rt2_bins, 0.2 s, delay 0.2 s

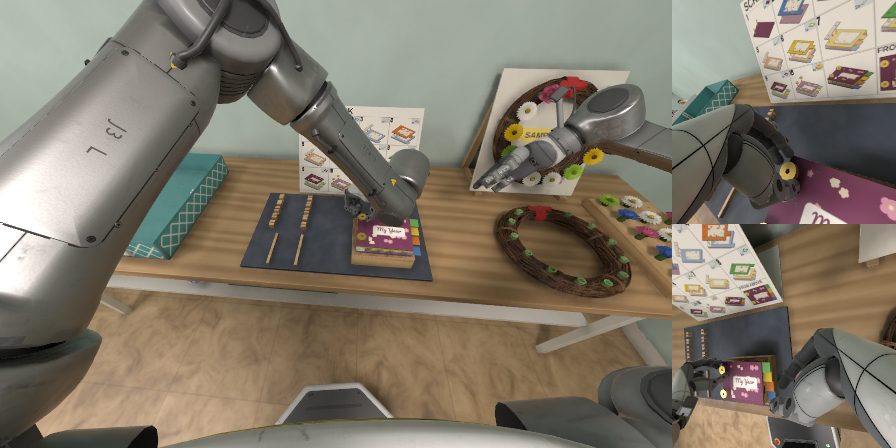R 546 -375 235, -38 86 -35, 57 -8 -82, 5, tips 16 35 135, 17 66 135, 7 47 80, -11 44 71. L 583 -106 103, 0 -1 -100, -78 -63 0, 27, tips 15 -29 134, 26 -72 135, 7 -73 135, -11 -43 71. Base. Head -3 48. Camera 135 -8 570, 66 -3 -75, -5 -100 0

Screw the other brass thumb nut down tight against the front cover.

0 128 128 128 128 128 128 242 128 128 128 128 128 128 128 128 128 128 128 128 127 128 128 128 128 128 190 128 128 128 128 128 128 128 128 128 128 128 128 128 128 128 128 128
